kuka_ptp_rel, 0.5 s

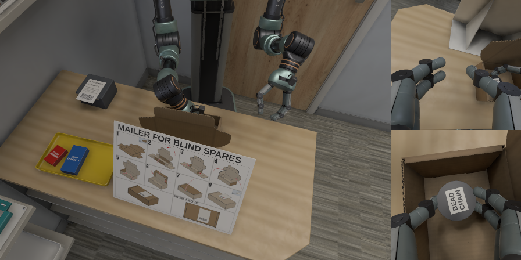R joints 19 -5 90 25 -96 26, 552 -88 50, 17 50 -85, 94 -33 0, 45, tips 0 -31 145, 12 34 147, -12 30 147. L joints 12 -5 118 19 -85 85, 586 127 198, 67 -39 -63, -29 -92 27, 31, tips 0 24 145, 12 -24 146, -12 -23 147. Torso joints 741. Base. Camera 1091 -147 905, -53 3 -84, 4 100 1

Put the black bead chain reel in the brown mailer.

R: PTP_REL {A1 0.22, A2 0.61, A3 -4.02, A4 0.52, A5 3.44, A6 -1.63}
R: GRIP(47.6)
R: SET_thumb({thumb_x 0.0, thumb_y -10.6, thumb_z 2.0})
R: SET_index({index_x 0.0, index_y 12.4, index_z 2.0})
R: SET_middle({middle_x 0.0, middle_y 8.3, middle_z 1.1})
L: PTP_REL {A1 0.01, A2 -0.05, A3 -0.01, A4 -0.05, A5 -0.01, A6 -0.02}
L: GRIP(30.4)
